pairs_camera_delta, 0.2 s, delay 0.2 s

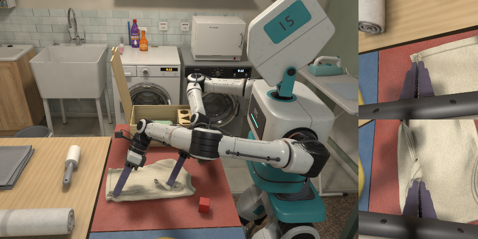R -32 241 1077, -44 90 2, 6 0 100, 3. L -229 264 1024, -44 90 6, -16 -14 98, 4. Base. Camera 773, 3 -87 -50

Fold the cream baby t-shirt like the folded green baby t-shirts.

R: position x=+0 y=+1 z=+0 grip=+15 | L: position x=+0 y=+0 z=+0 rotation rx=+0.0 ry=+0.0 rz=+0.0 grip=+14
